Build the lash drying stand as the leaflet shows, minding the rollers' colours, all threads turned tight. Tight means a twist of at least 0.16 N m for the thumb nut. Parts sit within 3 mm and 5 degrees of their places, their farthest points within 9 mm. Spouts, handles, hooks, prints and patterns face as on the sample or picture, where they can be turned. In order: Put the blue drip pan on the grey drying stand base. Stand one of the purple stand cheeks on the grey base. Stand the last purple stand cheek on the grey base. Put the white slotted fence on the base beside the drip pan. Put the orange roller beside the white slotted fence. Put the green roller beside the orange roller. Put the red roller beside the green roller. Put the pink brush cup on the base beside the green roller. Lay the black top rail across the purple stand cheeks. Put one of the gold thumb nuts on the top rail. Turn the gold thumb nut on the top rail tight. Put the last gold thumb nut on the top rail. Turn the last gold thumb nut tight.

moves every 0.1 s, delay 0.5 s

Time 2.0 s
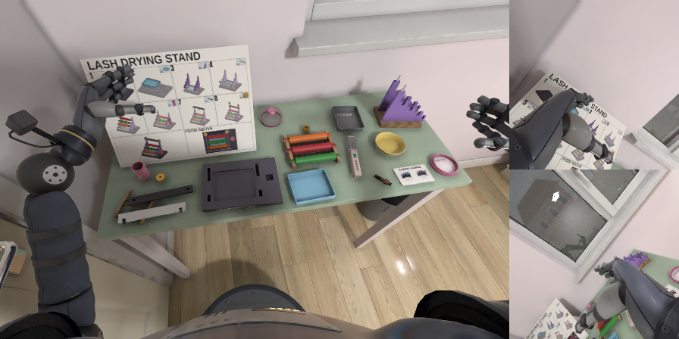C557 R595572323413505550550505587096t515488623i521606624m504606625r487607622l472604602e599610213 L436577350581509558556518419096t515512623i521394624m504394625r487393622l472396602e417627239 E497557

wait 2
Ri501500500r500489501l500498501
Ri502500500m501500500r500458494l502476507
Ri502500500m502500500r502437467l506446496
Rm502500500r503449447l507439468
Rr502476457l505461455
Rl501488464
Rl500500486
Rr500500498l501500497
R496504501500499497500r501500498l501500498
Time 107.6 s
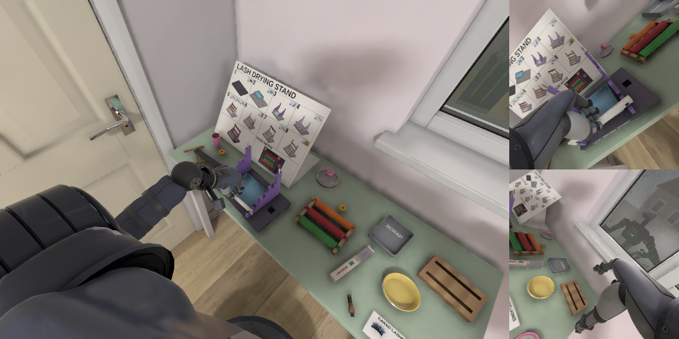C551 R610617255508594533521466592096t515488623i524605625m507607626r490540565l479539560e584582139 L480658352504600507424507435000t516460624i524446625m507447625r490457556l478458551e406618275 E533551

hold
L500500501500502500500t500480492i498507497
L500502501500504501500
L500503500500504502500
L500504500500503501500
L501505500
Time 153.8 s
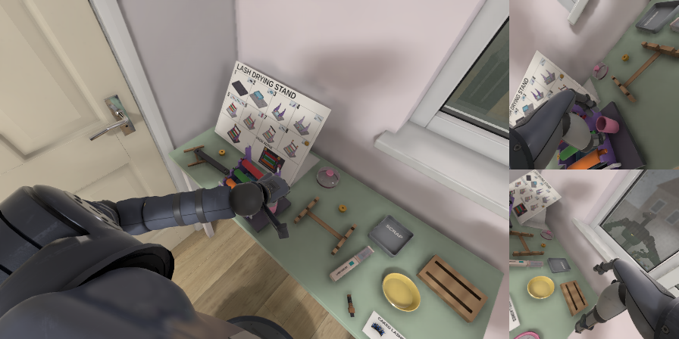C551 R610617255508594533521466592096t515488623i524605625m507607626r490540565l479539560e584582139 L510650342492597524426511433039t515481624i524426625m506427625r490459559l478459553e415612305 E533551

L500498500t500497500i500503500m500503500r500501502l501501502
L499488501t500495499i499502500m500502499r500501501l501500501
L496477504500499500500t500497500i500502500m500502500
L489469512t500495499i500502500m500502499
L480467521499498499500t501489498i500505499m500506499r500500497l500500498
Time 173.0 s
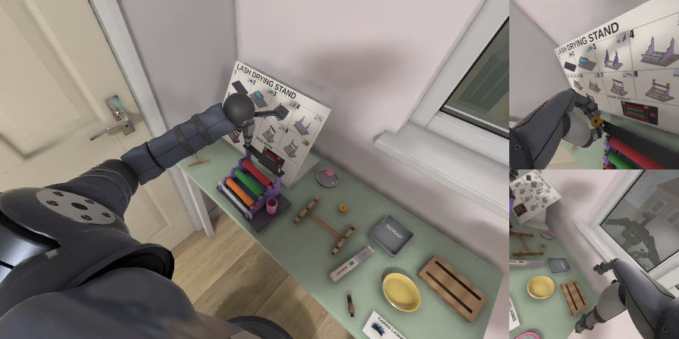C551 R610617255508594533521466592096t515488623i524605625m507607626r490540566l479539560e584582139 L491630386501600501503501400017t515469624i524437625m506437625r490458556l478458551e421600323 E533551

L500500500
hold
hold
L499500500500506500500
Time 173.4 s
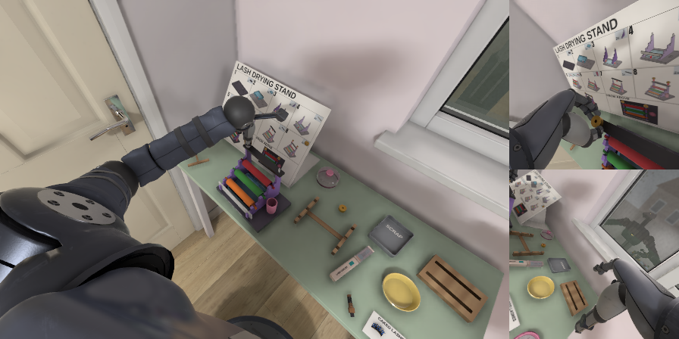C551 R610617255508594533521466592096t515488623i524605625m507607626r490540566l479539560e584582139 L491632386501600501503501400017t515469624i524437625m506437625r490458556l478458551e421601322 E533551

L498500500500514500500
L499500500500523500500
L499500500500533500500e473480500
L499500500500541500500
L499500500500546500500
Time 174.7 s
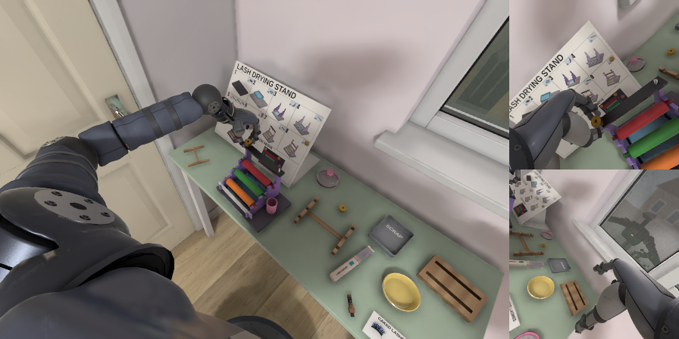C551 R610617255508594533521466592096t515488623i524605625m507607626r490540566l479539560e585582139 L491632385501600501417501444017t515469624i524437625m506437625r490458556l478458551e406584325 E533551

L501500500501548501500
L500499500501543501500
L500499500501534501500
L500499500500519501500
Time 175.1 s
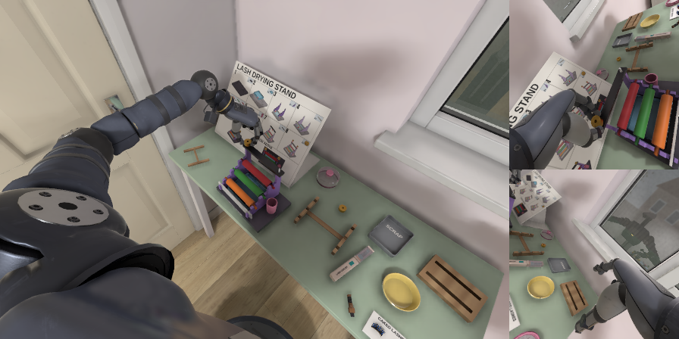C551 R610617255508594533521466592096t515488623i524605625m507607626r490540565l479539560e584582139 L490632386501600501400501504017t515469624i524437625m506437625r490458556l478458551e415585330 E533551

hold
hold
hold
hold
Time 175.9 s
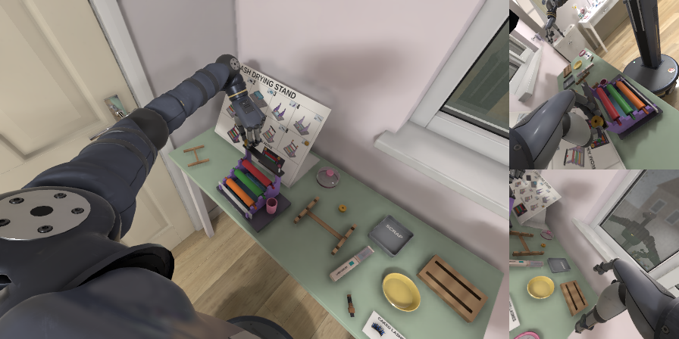C551 R610617255508594533521466592096t515488623i524605625m507607626r490540565l479539560e584582139 L491632386501600500439501579017t516469624i524437625m506437625r490458556l478458551e439581341 E533551

L498498499500460499500t501503500i500496500m500496500
L499498499500451500500
L500498499499449499500i500498500
L500499500499450499500t500501500i500498500r500500502l500501501
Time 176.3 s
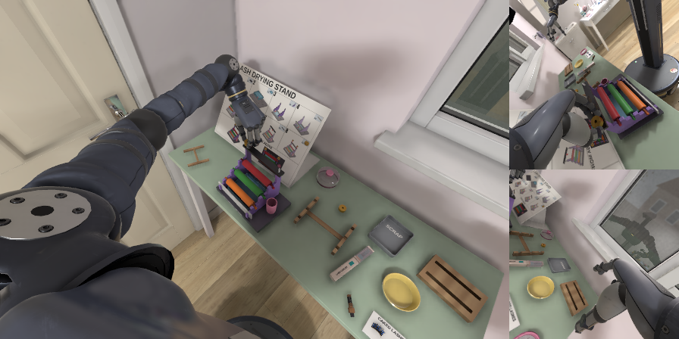C551 R610617255508594533521466592096t515488623i524605625m507607626r490540566l479539560e584582139 L490632386501600500436500577018t515470624i524437625m506436625r490457556l478458551e438582340 E533551

L500500500500453499500i500499500m500499500r500500504l500502503
L501500499500457499500t499501500r500501503l501502506
L501500499499459499500t499501500m501499500r500501506l500501503
L501500499499459499500r500500504l500500502
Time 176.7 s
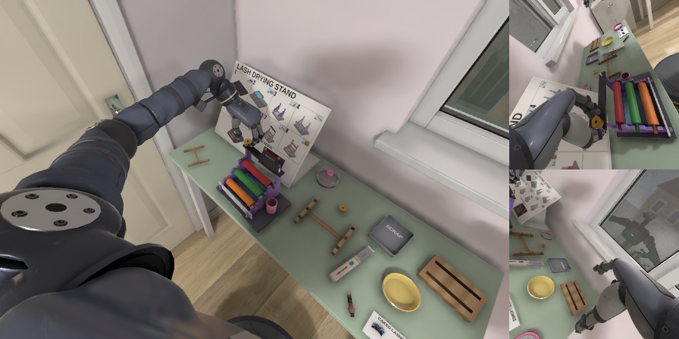C551 R610617255508594533521466592096t515488623i524605625m507607626r490540565l479539560e585582139 L490631386500600501405500530025t516473624i524433626m506433625r490458556l478458551e421584334 E533551

L500500500499459500500t500501500r500500504l500500502
L501500500499456500500
L501500500500450500500r500500502
L500500501500447500500r500500502l500500502
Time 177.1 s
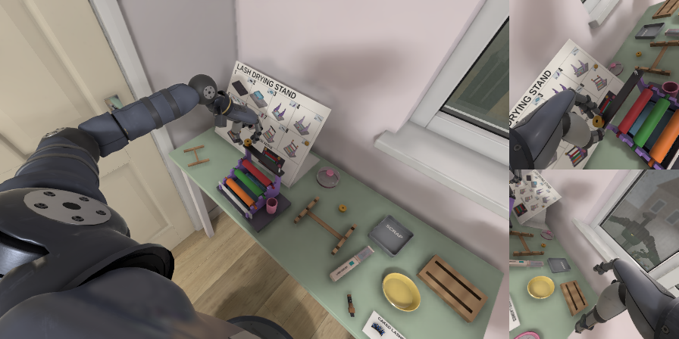C551 R610617255508594533521466592096t515488623i524605625m507607626r490540565l479539560e585582139 L490631386501600501408501461027t516474624i524431626m506432625r490459559l478460554e407582327 E533551

L500500501499447500500
L501501501499450500500r500501501
L501503500499455501500l501501501
L500504499499470501500
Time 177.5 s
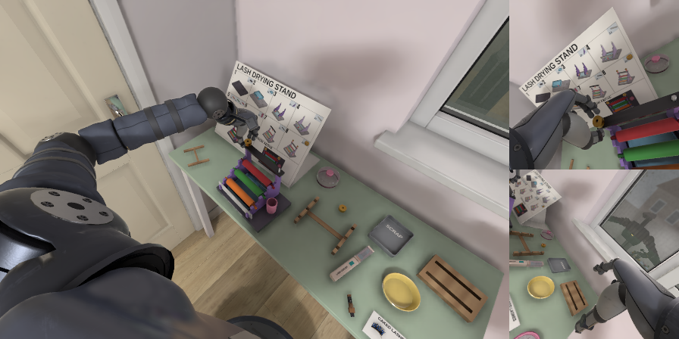C551 R610617255508594533521466592096t515488623i524605625m507607626r490540566l479539560e585582139 L490631385501600500449500414029t515475624i524431626m507431625r490459564l478460557e407584325 E533551

L500502499499487501500
hold
hold
L500500500500501500500t500499500i500502500m500502500
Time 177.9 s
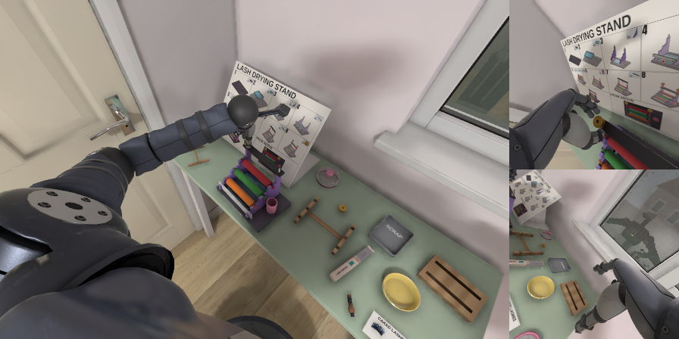C551 R610617255508594533521466592096t515488623i524605625m507607626r490540566l479539560e584582139 L490631386502600501524500403029t515475624i524431626m507431625r490459566l478460559e423596327 E533551

Lt500490500i500506500m500511500
L500501500500503500500m500505500
L499500500500507500500t500496500i500506500m500506500
L499500500500518500500i499502499
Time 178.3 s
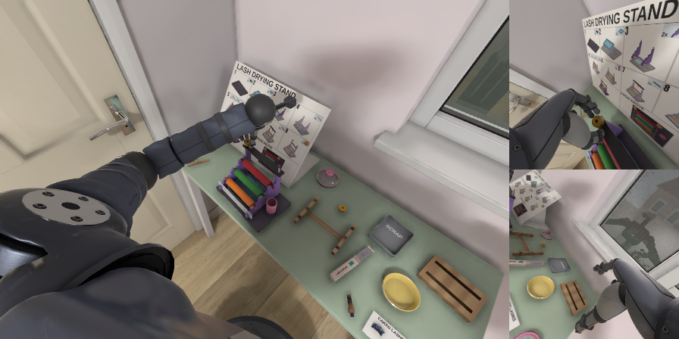C551 R610617255508594533521466592096t515488623i524605625m507607626r490540566l479539560e584582139 L490632386502600501550500413029t515475624i524431626m507431625r490460566l479461560e431600328 E533551

L500501500500531501500t500494498i499504499m499506498r500500499l500500499
L499501500500541500500t501488496i499505498m499505497r500500497l500500497
L499500500501546500500t501486496m500505498l501500497
L500500499501548500500t500487496i499506498r500500497
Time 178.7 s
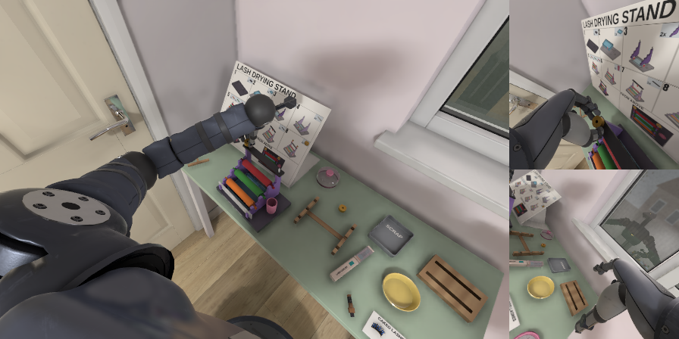C551 R610617255508594533521466592096t515488623i524605625m507607626r490540566l479539560e584582139 L490632386501600501548500412019t515470625i524435626m507436626r490460566l479461560e430599328 E533551

L500500499500548500500m500505498r500500497l501499497
L499499500500545499500t499489497e478473501
L499499501500542499500r500500497l500500498
L499500501501541499500r500500497l500500498
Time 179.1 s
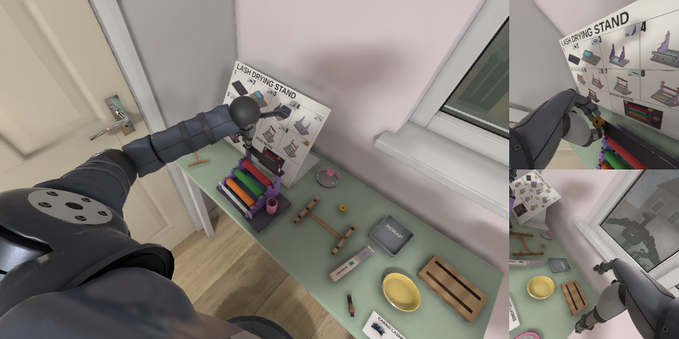C551 R610617255508594533521466592096t515488623i524605625m507607626r490540566l479539560e584582139 L490632386501600500507500400018t516470625i524436626m506439625r490460565l479461559e419595326 E533551

L499500501501540499500
L499500501500539500500t498489497r499499497l500499498
L500500500500541500500
L500500500500544500500
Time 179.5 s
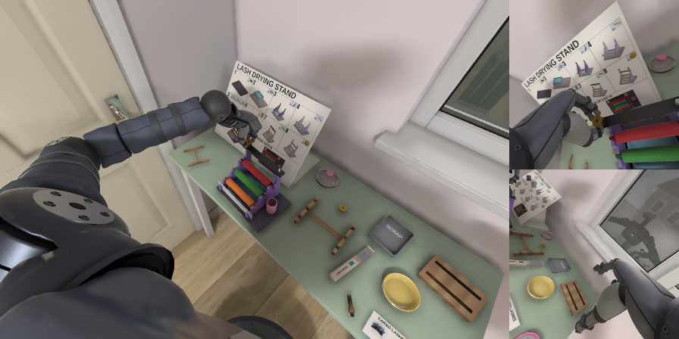C551 R610617255508594533521466592096t515488623i524605625m507607626r490540566l479539560e585582139 L490632385500600500440500420017t516469624i524436625m506438626r491460561l479460555e406584325 E533551

L500500500501547500500t500490498r500499499l500499499
L500500500501548500500t500492498i499505499m500505498
L500500500501546501500t500493498r500498499
L500500499501541501500e541489520
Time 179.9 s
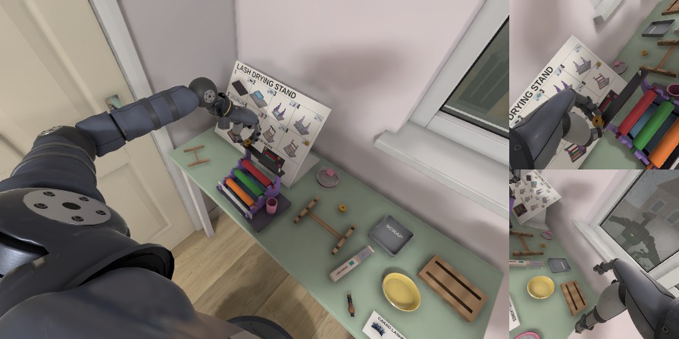C551 R610617255508594533521466592096t515488623i524605625m507607626r490540566l479539560e585582139 L490632386501600501408501461017t516469624i524436625m506438625r491460559l479460553e407581328 E533551

L500499499501526501500t500492498
L499499500500510500500
L499500500500502500500
L499500500
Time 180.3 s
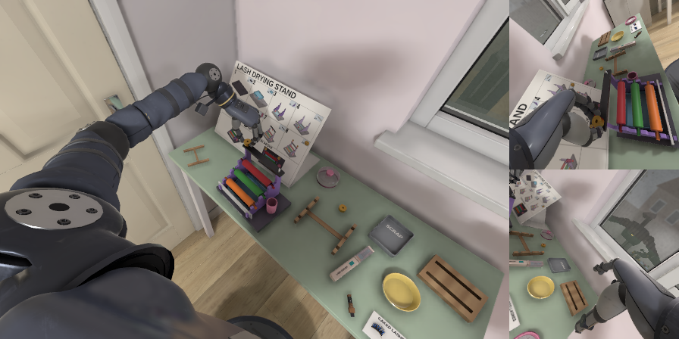C551 R610617255508594533521466592096t515488623i524605625m507607626r490540565l479539560e584582139 L490632386502600500407502536017t514469624i524436625m506438626r490459557l478459551e422583335 E533551

hold
Lt500493498i500503499m500503499
L500500500500498500500t500497500i500501500m500501500
L499500500500495500500t500501500i500499500m500499500
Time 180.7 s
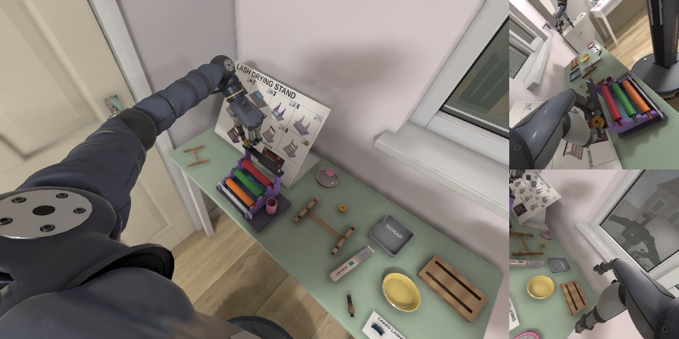C551 R610617255508594533521466592096t515488623i524605625m507607626r490540566l479539560e584582139 L490632386502600500429501570018t514470624i524437625m506438625r490458556l478458551e433581340 E533551

L499499499500485500500t500502500i500498500m500498500
L499498499500473500500t500503500i500497500m500497500
L499498500500462500500t500504500i500496500m500496500e460501485
L499498500499454499500
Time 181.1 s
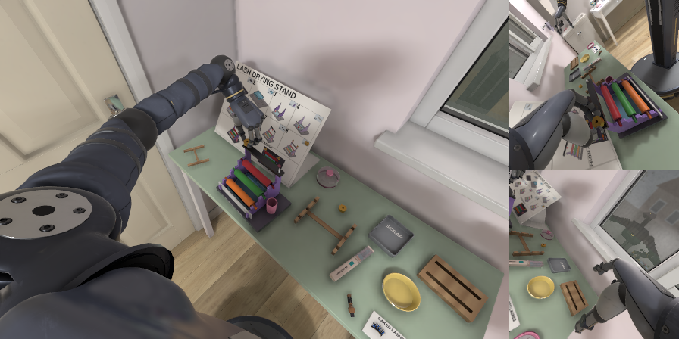C551 R610617255508594533521466592096t515488623i524605625m507607626r490540566l479539560e584582139 L490632386501600501429501570018t514470624i524437625m506438625r490458556l478458551e434581340 E533551

L500498499499452499500m500497500r500501502l500501501
L500498499500453499500t501500500r500501504l501503503
L501499499500456499500t501500500r500501503l500502505
L501500499500459499500r500501506
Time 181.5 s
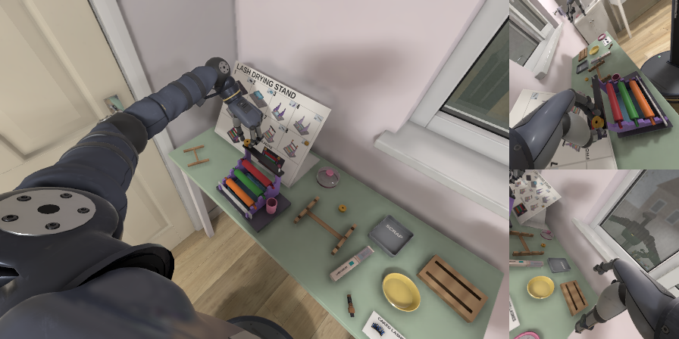C551 R610617255508594533521466592096t515488623i524605625m507607626r490540566l479539560e584582139 L490632386501600501418500557022t514472625i524435626m506436626r490458556l478458551e427582337 E533551

L501500499499460499500l500500502
L501500500499460499500m500500499r500501504l501500502
L501500500500460499500r500500502
L500500500499457500500r500500502l500500502
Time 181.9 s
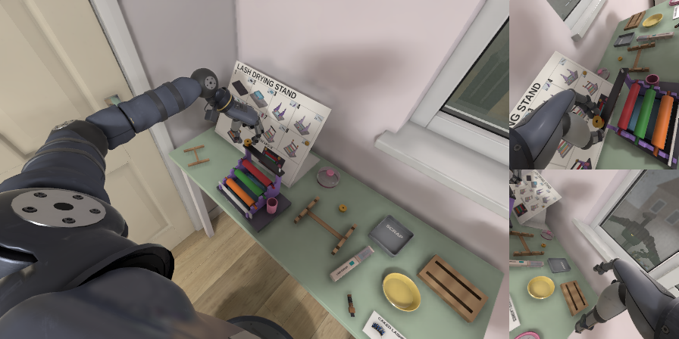C551 R610617255508594533521466592096t515488623i524605625m507607626r490540566l479539560e585582139 L490631386500600501401500484029t514475625i524431626m506431626r490459558l478460552e410580330 E533551

L500500501499452500500l500500502
L500500501500449500500
L500500501500449500500
L501501501499451500500
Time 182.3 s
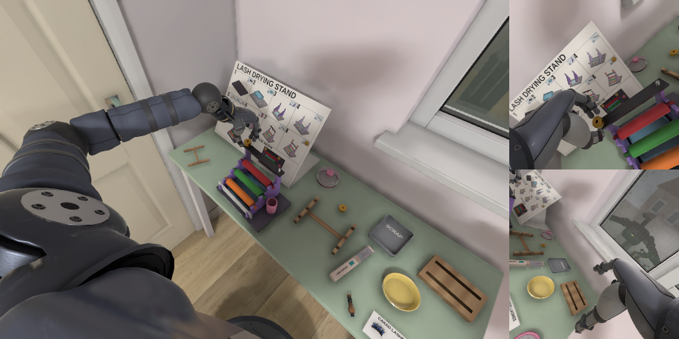C551 R610617255508594533521466592096t515488623i524605625m507607626r490540566l479539560e585582139 L490631386501600500428501430029t515475625i524431626m506431626r490460564l478461556e404578327 E533551

L501503500499455500500
L500504499499468501500
L500502499499486501500
hold
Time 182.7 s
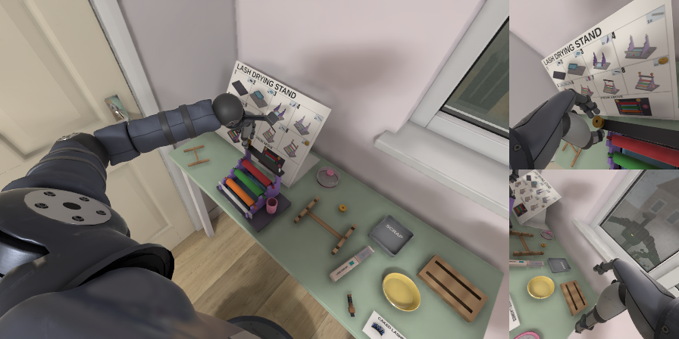C551 R610617255508594533521466592096t515488623i524605625m507607626r490540566l479539560e585582139 L490631386502600501490501401029t515475625i524431626m506431625r490460566l478461559e413587328 E533551

hold
hold
hold
Lt500494500i500506500m500504500
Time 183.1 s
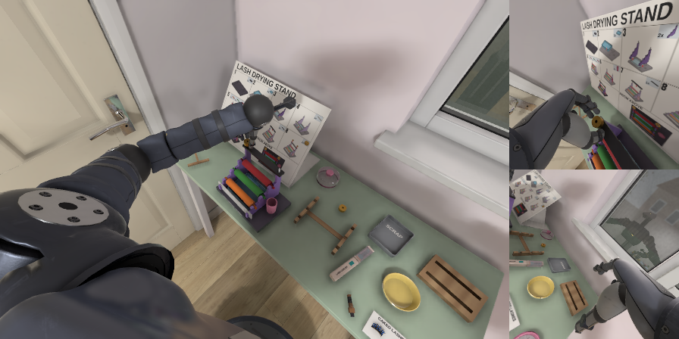C551 R610617255508594533521466592096t515488623i524605625m507607626r490540566l479539560e584582139 L490632386502600501550500414029t515475625i524431626m506431625r490460566l478461559e429596330 E533551

L500500500500501500500m500510500
L499500500500503500500t500494500i500506500
L499500500500506500500t500500499i500504500m500502500
L500500500500518500500t500494498i499503499m500499499
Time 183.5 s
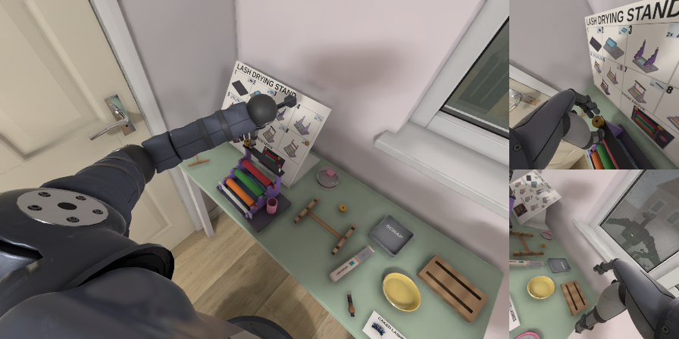C551 R610617255508594533521466592096t515488623i524605625m507607626r490540566l479539560e585582139 L491632386502600501553500415029t515475625i524431626m506431625r490460566l478461559e431596330 E533551

L500500500500531501500t500489497i499504498m500500498r500500498l500500498
L499500500501541500500t501486496i499505498m500503498r500500497l501500497
L499500500501547500500t501488497
L499499499500549500500i499506498m500505498r500500497l501499497
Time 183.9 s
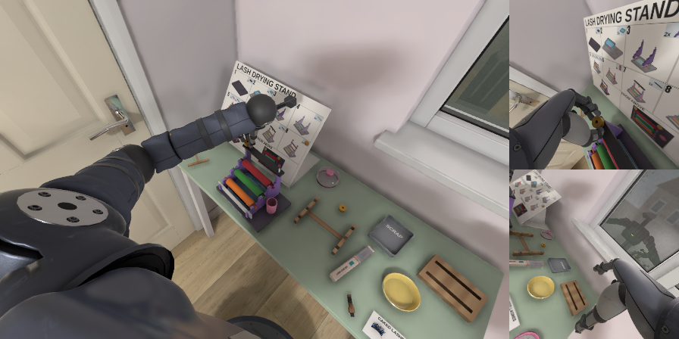C551 R610617255508594533521466592096t515488623i524605625m507607626r490540566l479539560e584582139 L490632386501600501551500414020t515472625i524436626m506438626r490460566l478461559e430596330 E533551

L500499500500548500500r500500497e469471496
L500500501501544499500t500490498i499507498l500499498
L499499500501541499500r500500497l500500498
L499499500500539499500
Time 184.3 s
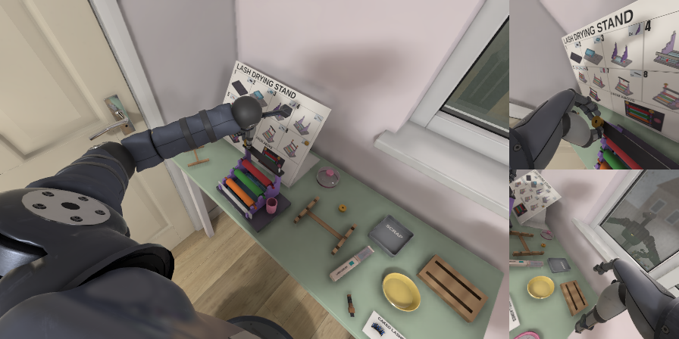C551 R610617255508594533521466592096t515488623i524605625m507607626r490540566l479539560e584582139 L490632386501600501511500401018t515470624i524437625m506436625r490460564l479461557e418592328 E533551

L499500501500538500500r500499497l500499498
L500500501501538500500
L500500501500540500500
L500499501500542500500t501490497r499499499l500499499
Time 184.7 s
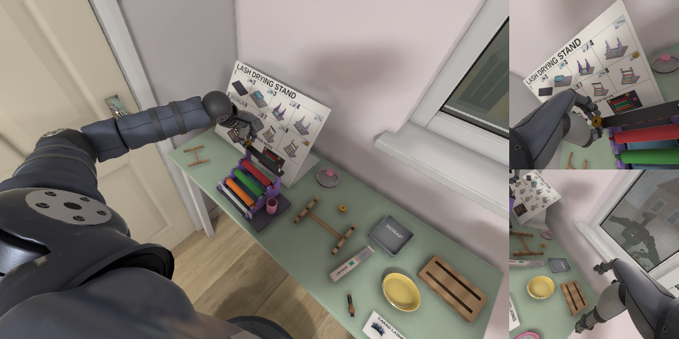C551 R610617255508594533521466592096t515488623i524605625m507607626r490540566l479539560e585582139 L490632386500600500443501418018t515470624i524437625m506437624r490460561l479460554e406581326 E533551

L500499500501545500500
L500500500501547500500
L501500500501547500500t501492498i498506499m500504499r500499499
L501500500501544500500t501494498i499505499m500503499e543494519
